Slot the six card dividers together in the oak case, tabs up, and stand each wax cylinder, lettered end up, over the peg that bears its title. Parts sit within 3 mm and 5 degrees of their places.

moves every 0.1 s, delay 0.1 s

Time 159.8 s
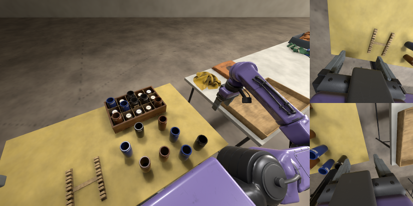C548 R589627351500600500592500540072e621594277 L378606256500600500588500548094e377573175 E471549

B501500412
B501500414
L499500500 B501501415
B500501418
B500501422
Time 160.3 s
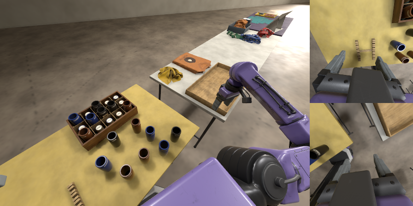C548 R589627351500600500592500540072e620594280 L378606257500600499588500548094e379573172 E471549

B500501426
L500500499 B501501430
R499500500 B501501434
B501501440
L500500499 B501501445
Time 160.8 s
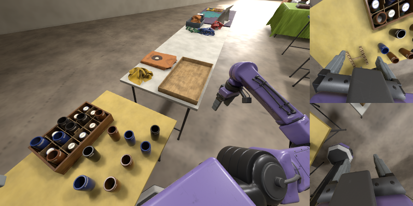C548 R589627351500600500592500540072e621594277 L378606256500600500588500548094e377573175 E471549

B501501452
B500501458
R499500500 B500501465
L499500499 B500501471
B501501478
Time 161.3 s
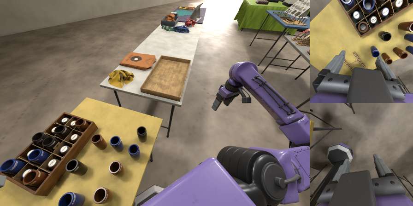C548 R588627351500600500592500540072e621594278 L378606256500600500588500548094e377573174 E471549

R499500501 B501501486
R498499501 L499500499500499500500 B501501493
hold
R499499500
hold
